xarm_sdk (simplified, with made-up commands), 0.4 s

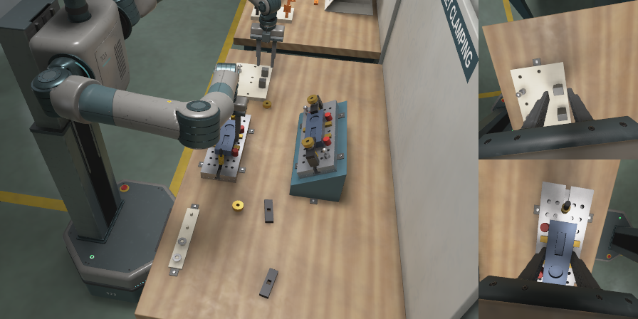R 496 1 907, 0 0 -100, -100 0 0, 58. L 571 440 931, 0 0 -100, 100 0 0, 46. Base. Camera 720 -1077 1936, -11 68 -72, 98 17 1
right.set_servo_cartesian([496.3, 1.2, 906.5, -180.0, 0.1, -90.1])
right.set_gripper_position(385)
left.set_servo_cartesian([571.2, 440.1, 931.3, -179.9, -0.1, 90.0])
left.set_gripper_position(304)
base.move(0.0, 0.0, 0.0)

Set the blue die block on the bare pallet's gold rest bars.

right.set_servo_cartesian([495.8, 0.7, 911.7, -180.1, 0.0, -90.1])
right.set_gripper_position(318)
left.set_servo_cartesian([571.1, 440.3, 931.6, -180.0, -0.1, 90.0])
base.move(-0.1, 0.1, 0.0)
